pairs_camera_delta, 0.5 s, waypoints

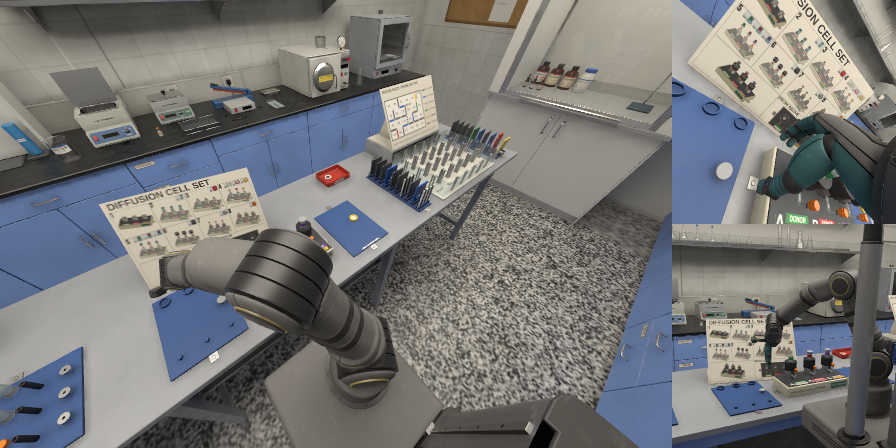R -341 144 634, 0 68 74, -30 -70 65, 59, tips 12 4 104, 18 75 106, 3 75 105. Base. Camera 697, 0 -68 -73

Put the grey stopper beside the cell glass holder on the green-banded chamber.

position x=-19 y=+73 z=+48 rotation rx=-0.4 ry=-13.6 rz=-14.3 grip=+1 thumb thumb_x=+0 thumb_y=+0 thumb_z=+0 index index_x=+0 index_y=+1 index_z=+0 middle middle_x=+0 middle_y=+0 middle_z=+0 | base forward=+0 left=+0 turn_left=+0.0
